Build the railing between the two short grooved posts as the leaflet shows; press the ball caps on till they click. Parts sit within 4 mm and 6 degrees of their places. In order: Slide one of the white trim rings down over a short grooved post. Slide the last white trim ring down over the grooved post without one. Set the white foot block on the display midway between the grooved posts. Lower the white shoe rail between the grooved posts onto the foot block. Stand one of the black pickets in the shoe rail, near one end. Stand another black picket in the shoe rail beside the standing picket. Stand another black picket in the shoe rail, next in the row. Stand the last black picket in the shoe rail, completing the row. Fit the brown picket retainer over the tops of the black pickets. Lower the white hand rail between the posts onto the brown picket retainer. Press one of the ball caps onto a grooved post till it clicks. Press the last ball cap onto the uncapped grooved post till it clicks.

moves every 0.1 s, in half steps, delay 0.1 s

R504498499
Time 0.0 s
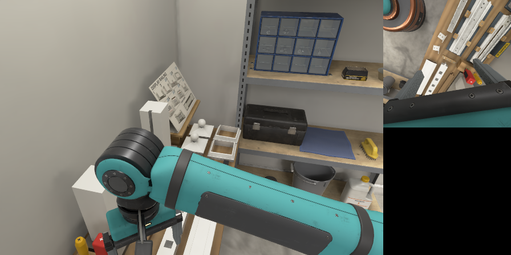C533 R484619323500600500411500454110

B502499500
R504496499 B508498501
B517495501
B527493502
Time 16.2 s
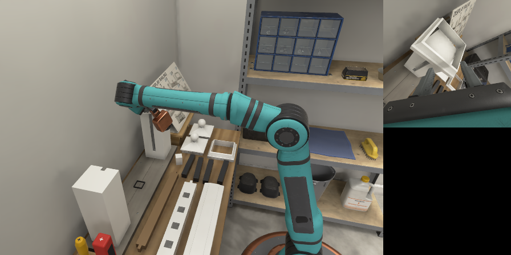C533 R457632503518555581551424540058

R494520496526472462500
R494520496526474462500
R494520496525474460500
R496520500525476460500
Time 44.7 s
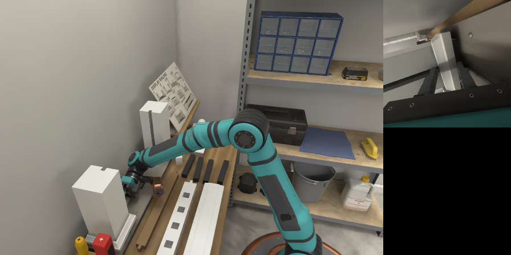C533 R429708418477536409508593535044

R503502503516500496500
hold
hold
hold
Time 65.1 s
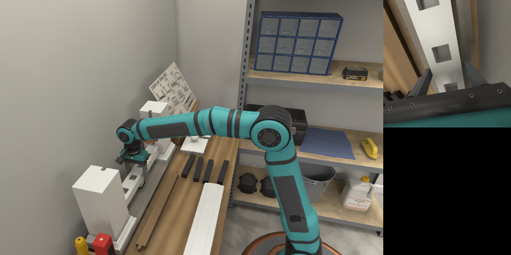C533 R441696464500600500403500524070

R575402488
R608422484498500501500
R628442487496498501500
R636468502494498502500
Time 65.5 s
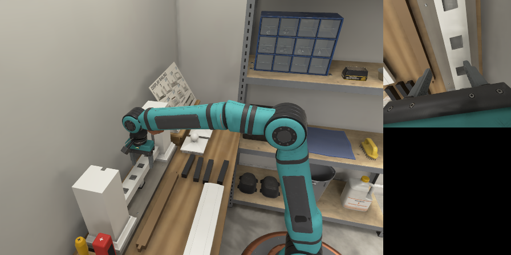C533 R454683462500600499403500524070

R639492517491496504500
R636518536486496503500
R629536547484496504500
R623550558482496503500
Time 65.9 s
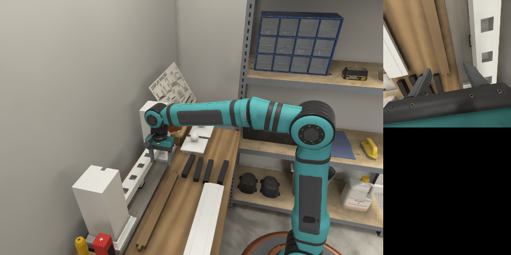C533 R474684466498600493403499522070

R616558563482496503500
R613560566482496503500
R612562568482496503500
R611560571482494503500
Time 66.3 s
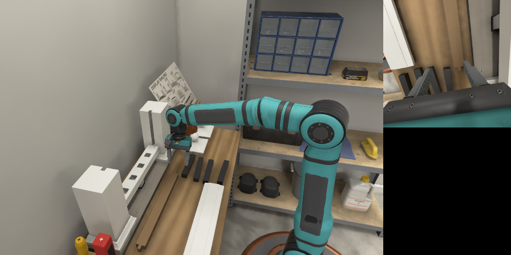C533 R491693476496598483402500520070

R609558572484494504500
R595560564488496502500
R578562552492498501500
R550546535
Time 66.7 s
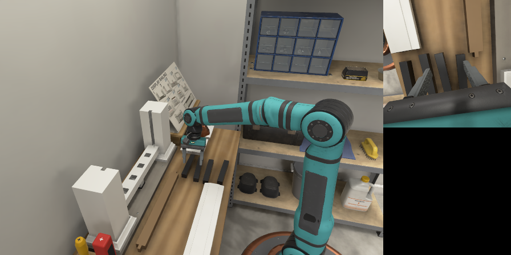C533 R506703486495597475402500518070

hold
R512510508
hold
hold
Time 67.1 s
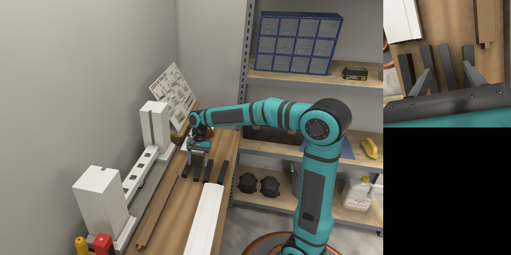C533 R509707488495596474402500518070

R502498499
R501500497500500500469
R501508497501500502500
R503520497503500501500
R503536497
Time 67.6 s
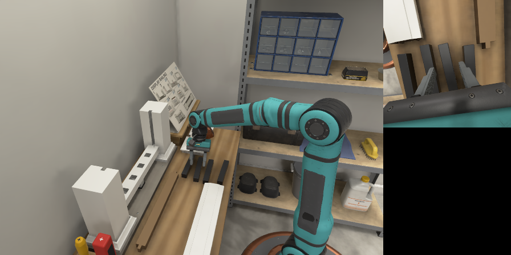C533 R509707488495596474402500518039

R504550499
R502558499
R502560499
R502544499
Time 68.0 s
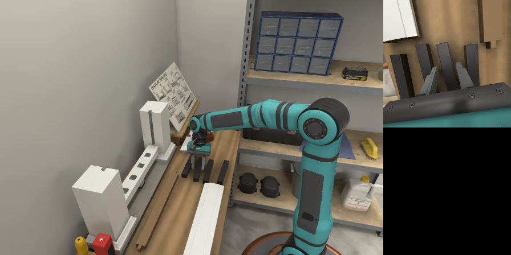C533 R509715488495597475402500518039

hold
R502510499
hold
hold
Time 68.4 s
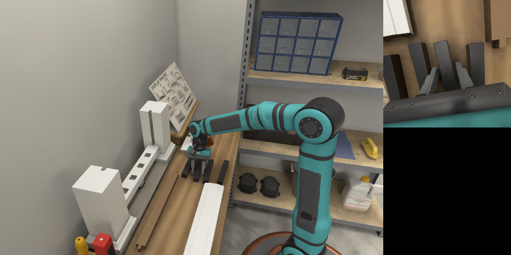C533 R509719488495597475402500518039

hold
R502498499500500500461
hold
hold
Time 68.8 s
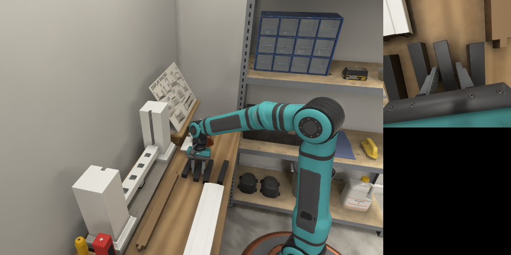C533 R509720488495597475402500518028

hold
R502492499
R504466499
R503436497503498503500
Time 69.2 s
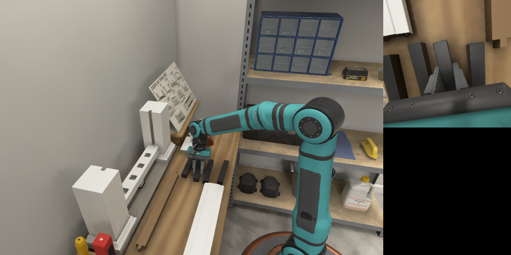C533 R509719488495597475402500518027

R502422493511492513500
R496424484519486523500
R484438474526478529500
R469450465529474532500
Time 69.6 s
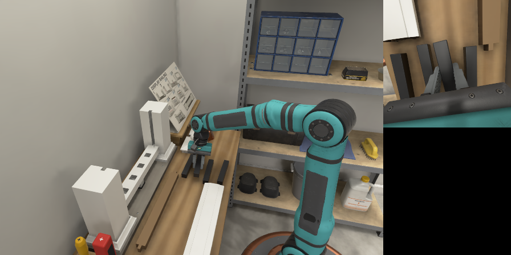C533 R509708487488598482401490512026

R456458457531470531500
R448462454531468531500
R445460451529468532500
R443462447529468532500
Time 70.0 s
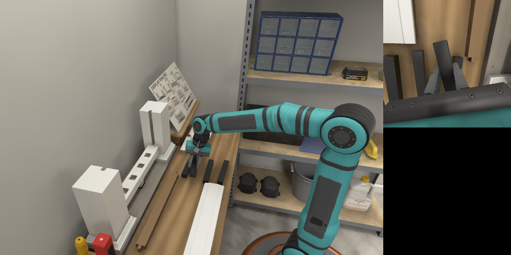C533 R501702480475597495404475493026

R441462446529468530500
R438460444530466529500
R435460443530466529500
R435460443530466529500
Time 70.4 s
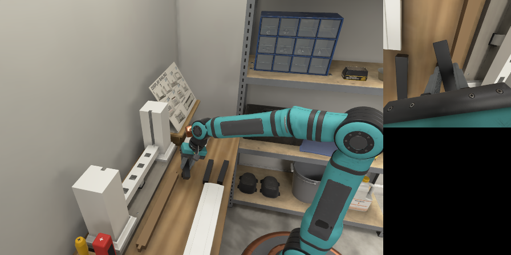C533 R492697472461592504411464471026

R435460441530468529500
R434460440530468529500
R432460440533468530500
R430460441533468530500
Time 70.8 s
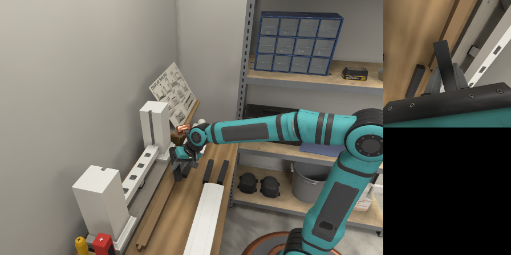C533 R482692463447584510424458451026

R428460442533468530500
R427462442534470528500
R425462445534470528500
R425462445537472529500
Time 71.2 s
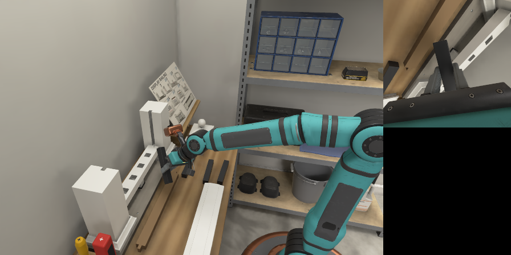C533 R471686455434573515439459432026

R424462446537472529500
R422464448537474529500
R419466450539476528500
R417468452539478528500
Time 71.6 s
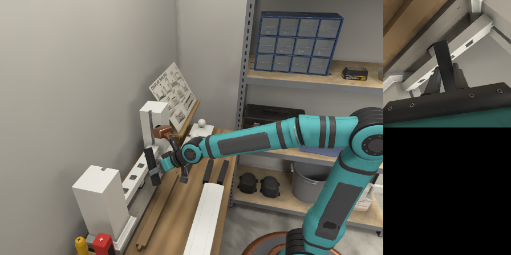C533 R459681447422560518456467417026

R419468456540480527500
R420470458540482527500
R422472459540484525500
R425472460539486524500
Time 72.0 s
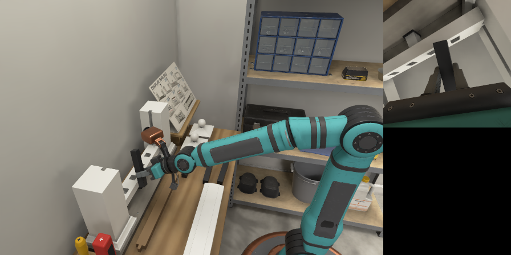C533 R446677442413544520468480407026

R427476460539488524500
R430480463538490522500
R444502470531492518500
R462522480520496514500
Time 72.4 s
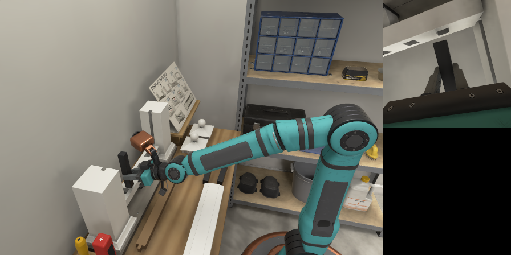C533 R435675436407530523475496403026

R480526488
hold
R499504498
hold
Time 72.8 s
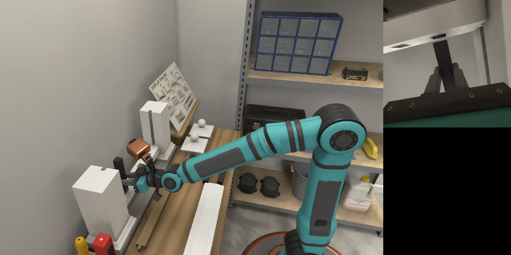C533 R432678435406526523476500403026

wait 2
R503502501
R501508504
R501516504
R501520502
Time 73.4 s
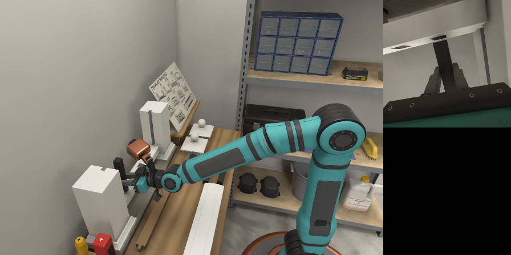C533 R432679435406526523476500403026

R503526501500500500500
R504530499
R504528499
R504522499
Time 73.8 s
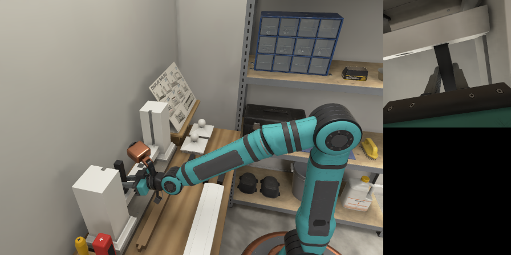C533 R432684436406526523476500403026

hold
hold
R502500499
hold
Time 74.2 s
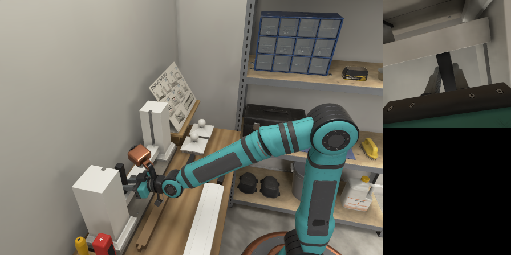C533 R432686435406526523476500403026

hold
R504498499500500500513
hold
R506498500
R515496499
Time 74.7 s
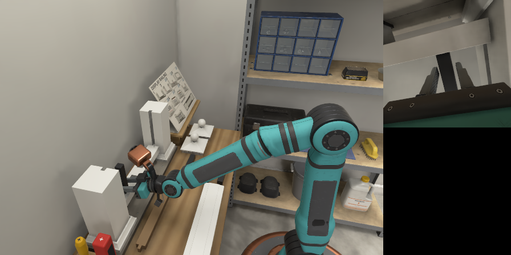C533 R432686435406526523476500403039

R549490494497500497500
R588488494492502495500
R611490509480508488500
R611500528469512482500
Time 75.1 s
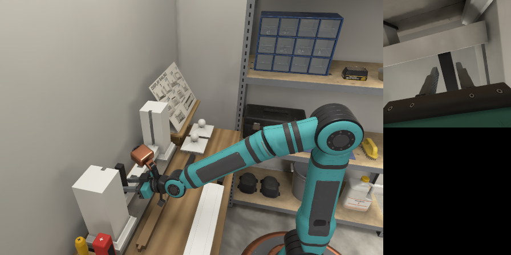C533 R440686435407528523476498403039

R597512546461516476500
R588516556458518473500
R588518561457520472500
R588520561458522473500
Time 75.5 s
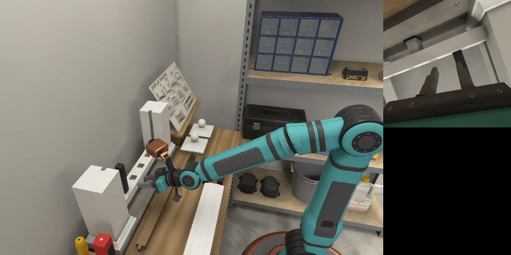C533 R454687441413543523467482407039

R590520562458526473500
R591522564460528475500
R592524567462530474500
R595526569465530475500
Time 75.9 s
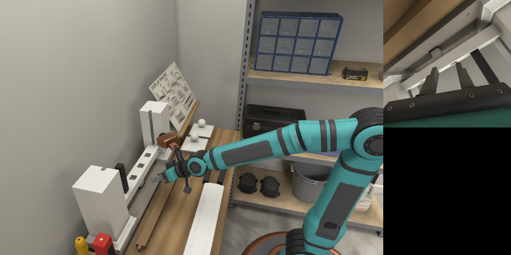C533 R467691450422559522452468418039

R596526566465530475500
R598524565465532475500
R597526563465534475500
R595526562467534476500
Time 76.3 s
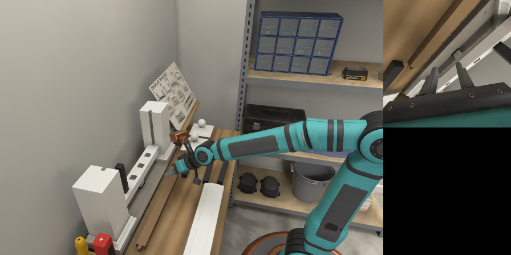C533 R482695460434572521436461434039

R592526561467534476500
R589522558467534476500
R585520553467534476500
R579516549467536476500
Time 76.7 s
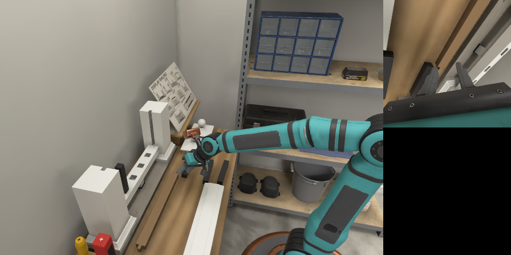C533 R495699469447583517421459454039

R573514545467534474500
R568512543467534474500
R562510538467532474500
R558508534467532474500
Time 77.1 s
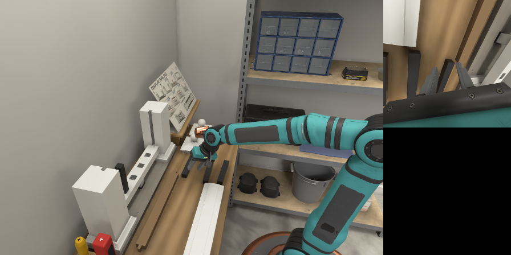C533 R506701476460591509410463476039

R551504527466532472500
R545500523466530472500
R540498521465530471500
R535498519465528471500
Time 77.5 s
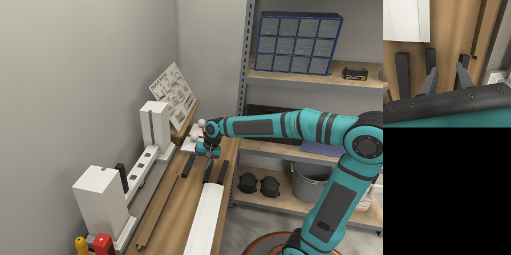C533 R514702480474596497404474498039

R534498515464528469500
R531504514466526468500
R528516511472522472500
R523528510478518476500
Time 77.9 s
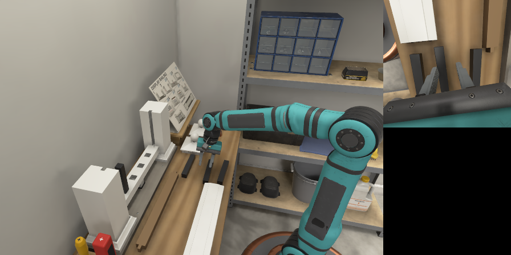C533 R519703483488598482402490516039

R517528504
R510518503493506492500
hold
hold
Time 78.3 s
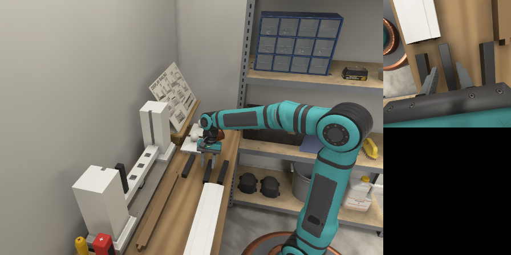C533 R521707484494597476402500522039

hold
hold
R502514499
R501530497498500501500
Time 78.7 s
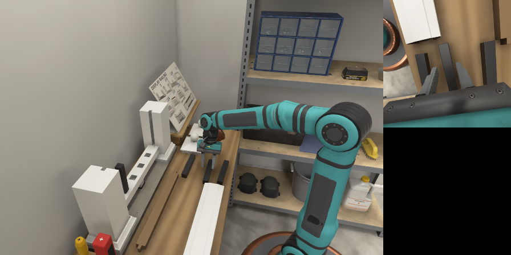C533 R521707484494597475403500522039

R501546497
R501552497
R502554499
R504552499
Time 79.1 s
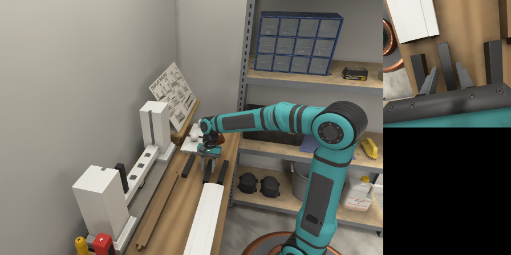C533 R521714484494596474403500522039

R502540499
hold
hold
hold
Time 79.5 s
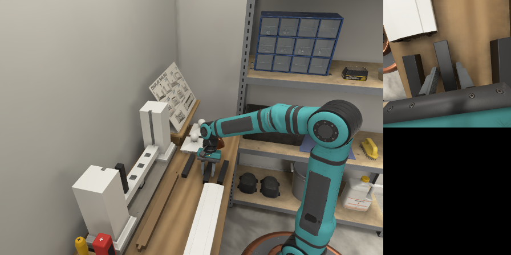C533 R521720484494596474403500522039

hold
R502498499500500500461
hold
hold
hold
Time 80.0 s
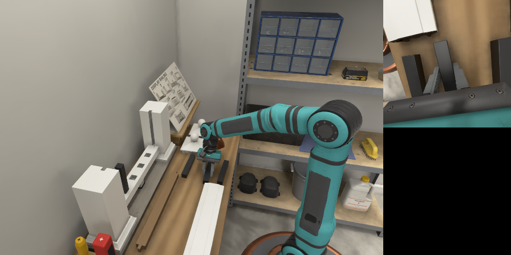C533 R521720484494596474403500522026

R502492499
R499470498503498501500
R494446500505496502500
R484436502516490509500
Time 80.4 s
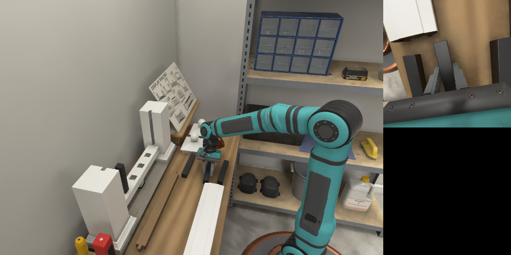C533 R521717484494597475402500522026

R472442506525482516500
R464458507534476521500
R458470508538474522500
R453478505539472524500
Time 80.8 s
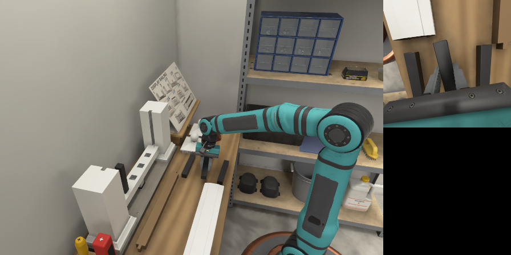C533 R516710485488599488401489510026

R447478501539472524500
R443476496539470524500
R438472489538468522500
R432468483536468522500
